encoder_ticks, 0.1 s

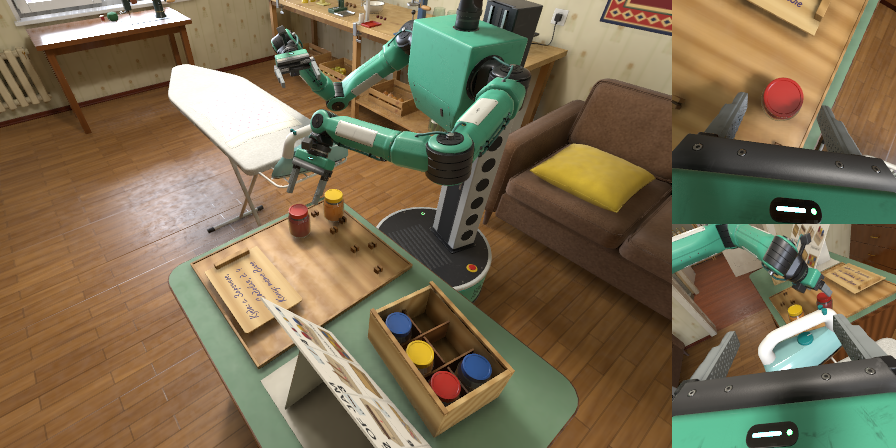R joints 40 29 -7 108 -75 87 -30, 558 -158 324, 4 96 -28, 99 -7 -10, 110. L joints 87 35 -95 101 -129 90 101, 682 200 136, 50 31 -81, 54 -84 1, 82. Torso joints 586. Base. Camera 916 1042 803, -28 -69 -67, -93 38 -1
2503,2383,1964,3275,1193,3033,1708,110,3041,2449,967,3200,579,3070,3201,82,586,0,0,2048

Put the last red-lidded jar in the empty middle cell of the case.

2504,2382,1964,3275,1193,3033,1708,110,3023,2447,960,3176,562,3046,3194,82,585,0,0,2048
